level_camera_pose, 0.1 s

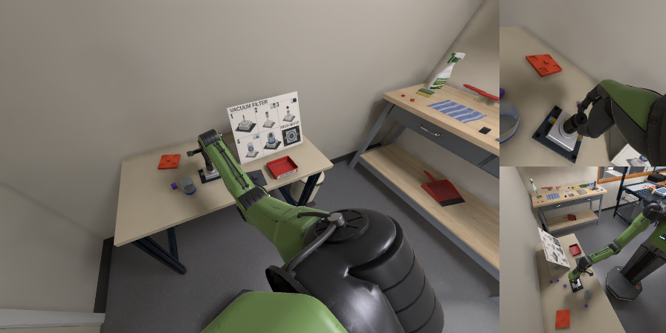R -202 591 573, 0 100 0, -42 0 91, 9, tips 8 29 125, 21 64 125, 6 44 70, -10 42 61. Head -38 48. Camera 1544, 0 74 67, 100 0 0
R450648393500600500458500591009t500500500i500500500m500500500r500500500 E500500

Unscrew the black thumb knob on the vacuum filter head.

R449648393500600500458500591000t499517497i502486496 E501500
